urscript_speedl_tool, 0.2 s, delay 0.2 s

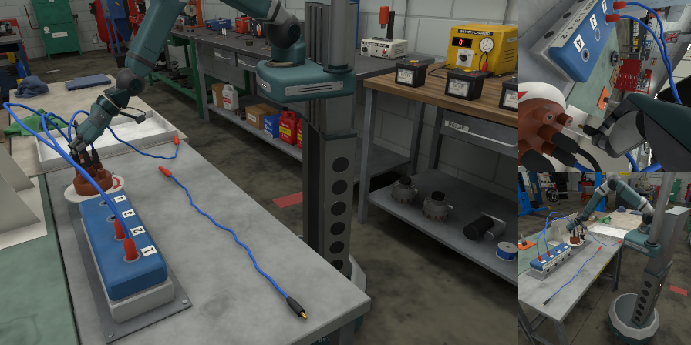R -516 391 959, -75 64 15, -12 10 -99, 0, tips 18 35 124, 16 56 125, 7 45 63. Base. Camera 1414, -2 45 89, 100 5 0

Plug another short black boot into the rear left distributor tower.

speedl(in_tool([0.022, 0.002, 0.013, 0.01, -0.03, -0.04]), a=5)
rq_move(255)
set_thumb([0.000, 0.000, 0.000])
set_index([0.000, 0.000, 0.000])
set_middle([0.000, 0.000, 0.000])
set_base([0.000, 0.000, 0.00])
